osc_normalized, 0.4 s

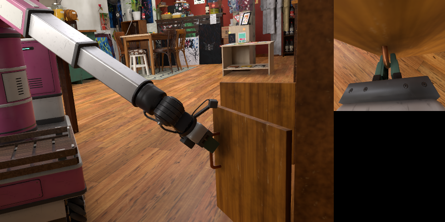R 659 643 311, 0 71 -70, 100 -1 0, 10. Camera 1454 219 642, -92 33 -23, 36 93 -8

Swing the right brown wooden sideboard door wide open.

[0.127, -0.474, 0.001, -0.004, 0.003, 0.427, 1.00]
